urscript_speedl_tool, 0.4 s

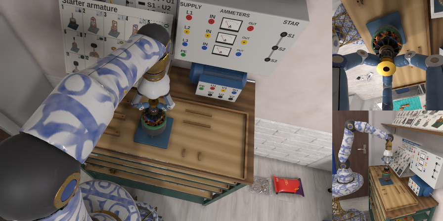R -14 582 347, 0 100 0, 88 0 47, 26, tips 0 -23 132, 17 10 132, -18 10 132. Base. Camera 797, 4 87 48, 100 -4 0

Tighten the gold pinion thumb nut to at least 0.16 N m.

speedl(in_tool([-0.002, 0.000, 0.001, 0.00, 0.00, 2.00]), a=5)
rq_move(235)
set_thumb([0.000, 0.000, 0.000])
set_index([0.000, 0.000, 0.000])
set_middle([0.000, 0.000, 0.000])
set_base([0.000, 0.000, 0.000])
